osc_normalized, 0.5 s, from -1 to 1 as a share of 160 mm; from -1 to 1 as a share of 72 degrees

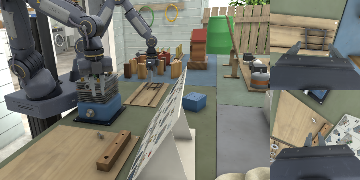R 456 -226 197, 0 0 -100, 69 72 0, 20. L 386 404 64, 0 0 -100, -15 99 0, 98. Base. Camera 926 -806 462, -45 82 -34, 88 47 -5

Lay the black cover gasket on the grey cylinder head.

[0.275, -0.377, -0.245, 0.007, -0.002, 0.197, 0.63, -0.002, 0.003, -0.019, 0.000, 0.000, 0.000, -0.78, 0.000, 0.000, 0.000]
